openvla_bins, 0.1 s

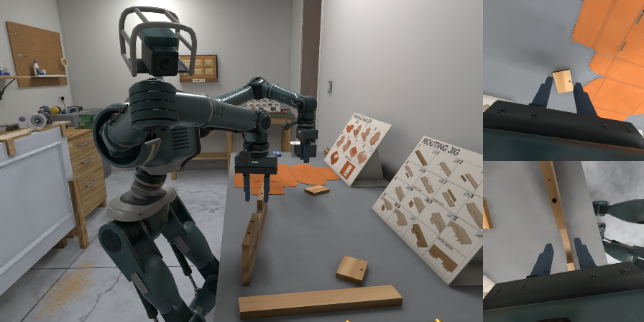R 43 100 854, 3 97 26, -98 -2 18, 40. L 248 -11 1216, 2 96 26, -8 -26 96, 40. Base. Camera 472, -2 -96 -27

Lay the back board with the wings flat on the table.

128 133 130 128 128 128 93 128 128 128 128 128 128 93 128 128 128
